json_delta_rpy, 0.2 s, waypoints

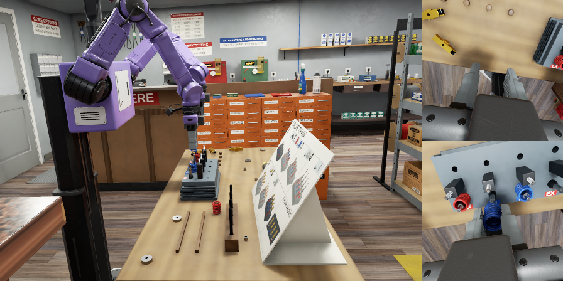R 395 -96 171, 0 0 -100, -9 -100 0, 26. L 427 146 229, 0 0 -100, -10 -99 0, 38. Base. Camera 439 -1238 474, 2 97 -25, 100 -3 -5

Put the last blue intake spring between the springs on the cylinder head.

{"right": {"position": {"x": 0.1, "y": 0.1, "z": -6.1}, "grip": 0.00}, "left": {"position": {"x": 0.2, "y": -0.1, "z": -0.1}}, "base": {"forward": -0.1, "left": 0.0, "turn_left": 0.0}}
